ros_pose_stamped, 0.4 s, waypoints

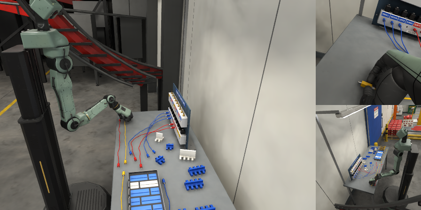R 458 266 2, 1 31 -95, 95 -29 -9, 1, tips 23 40 128, 25 67 130, 8 52 88, -13 49 78. Base. Camera 387 -1327 885, 19 88 -43, 98 -21 1
pose: {position: {x: 0.4577, y: 0.2657, z: 0.0022}, orientation: {x: -0.796, y: -0.585, z: -0.094, w: 0.123}}
gripper: {position: 0.0009}
thumb: {thumb_x: 0.0228, thumb_y: 0.0396, thumb_z: 0.1282}
index: {index_x: 0.0248, index_y: 0.0671, index_z: 0.1299}
middle: {middle_x: 0.0082, middle_y: 0.0522, middle_z: 0.0880}
ring: {ring_x: -0.0133, ring_y: 0.0485, ring_z: 0.0785}
base: {forward: 0.0000, left: 0.0000, turn_left: 0.000}

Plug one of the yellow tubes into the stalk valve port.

pose: {position: {x: 0.4826, y: 0.2267, z: 0.0522}, orientation: {x: -0.821, y: -0.549, z: -0.095, w: 0.125}}
gripper: {position: 0.0000}
thumb: {thumb_x: 0.0233, thumb_y: 0.0443, thumb_z: 0.1264}
index: {index_x: 0.0258, index_y: 0.0621, index_z: 0.1279}
middle: {middle_x: 0.0082, middle_y: 0.0523, middle_z: 0.0812}
ring: {ring_x: -0.0133, ring_y: 0.0485, ring_z: 0.0729}
